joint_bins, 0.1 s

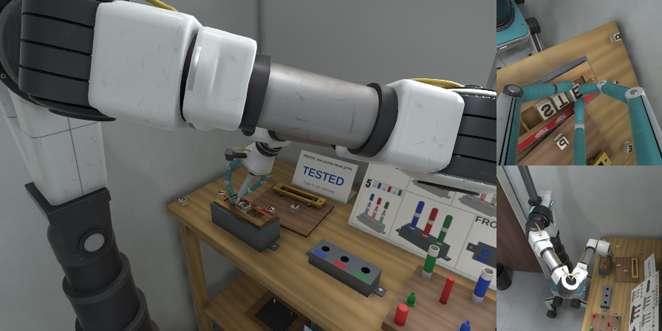R joints 70 51 -99 131 74 -49 44, 379 7 97, -9 54 -84, 83 51 24, 12, tips 0 -17 199, 5 2 196, -12 8 198. Torso joints 401. Camera -89 -539 568, 62 63 -47, 70 -72 -5

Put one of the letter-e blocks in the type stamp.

122 134 128 130 121 140 120 1 128 128 128 128 128 128 128 128 128 128
